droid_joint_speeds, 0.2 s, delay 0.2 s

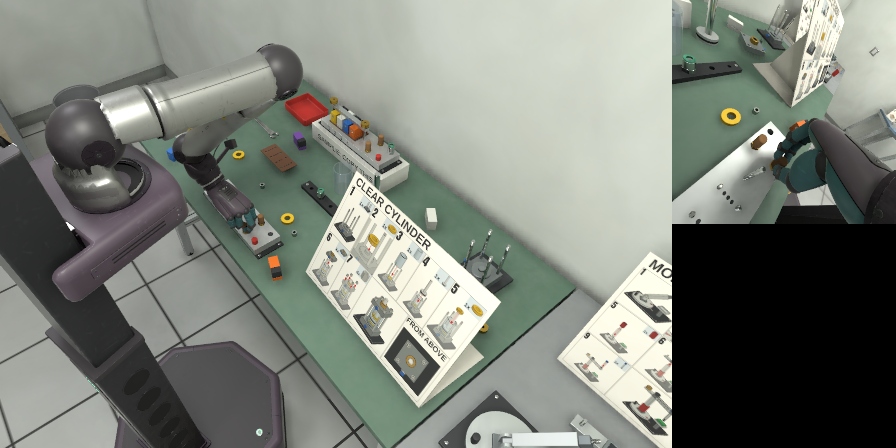R joints 16 92 38 113 73 -83 13, 333 11 53, 0 -5 -100, 3 -100 5, 6, tips 15 35 124, 24 55 125, 6 57 125, -10 41 57, -21 41 52. Torso joints 901. Base. Camera -189 -688 1009, 52 40 -75, 61 -79 0

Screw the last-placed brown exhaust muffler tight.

[0.57, 0.15, 0.28, -0.39, 0.82, 0.16, 0.82, 1.00, 0.000, 0.000, 0.000, 0.000, 0.000, 0.000, 0.000, 0.000, 0.000, 0.000, 0.000, 0.000, 0.000, 0.000, 0.000, 0.000, 0.000, 0.000, 0.00]
